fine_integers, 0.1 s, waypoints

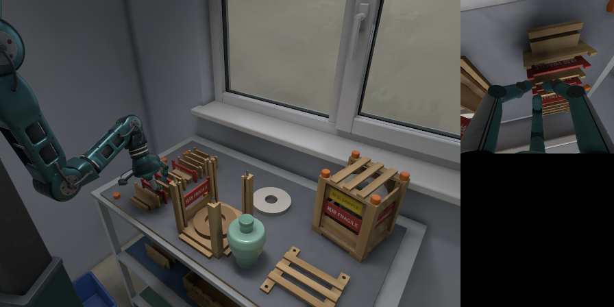R 383 -145 114, 38 -10 -92, 87 37 32, 21, tips 0 -19 153, 16 9 153, -16 9 153. Base. Camera -435 -560 775, 83 15 -53, 16 -99 -4
38295,-14463,11363,15649,22746,1923,2103,0,-1891,15276,1624,938,15272,-1626,939,15265,0,0,0

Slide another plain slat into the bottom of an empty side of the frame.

38631,-12607,11364,11960,26184,1499,2069,0,-1852,15260,1537,895,15226,-1642,932,15261,10,1,3
